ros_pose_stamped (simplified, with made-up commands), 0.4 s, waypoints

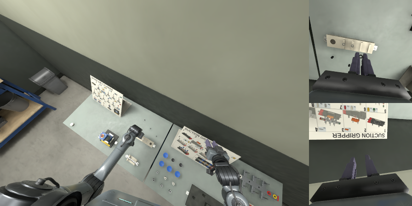R 363 -300 389, 71 0 -71, 0 100 -1, 30. L 323 184 112, 0 0 -100, 26 96 0, 11. Base. Head 15 64. Camera 220 16 1061, 42 11 -90, 26 -97 0
right_pose: {position: {x: 0.3633, y: -0.3000, z: 0.3889}, orientation: {x: -0.003, y: 0.924, z: -0.002, w: 0.382}}
right_gripper: {position: 0.0297}
left_pose: {position: {x: 0.3232, y: 0.1837, z: 0.1120}, orientation: {x: 0.134, y: 0.991, z: 0.001, w: 0.002}}
left_gripper: {position: 0.0108}
base: {forward: 0.0000, left: 0.0000, turn_left: 0.000}
head: {pan: 0.262, tilt: 1.117}

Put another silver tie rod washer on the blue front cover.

right_pose: {position: {x: 0.3633, y: -0.2998, z: 0.3940}, orientation: {x: -0.003, y: 0.924, z: -0.002, w: 0.382}}
left_pose: {position: {x: 0.3017, y: 0.2964, z: 0.1915}, orientation: {x: -0.013, y: 1.000, z: -0.001, w: 0.001}}
left_gripper: {position: 0.0089}
base: {forward: 0.0001, left: 0.0001, turn_left: 0.000}
head: {pan: 0.264, tilt: 1.117}
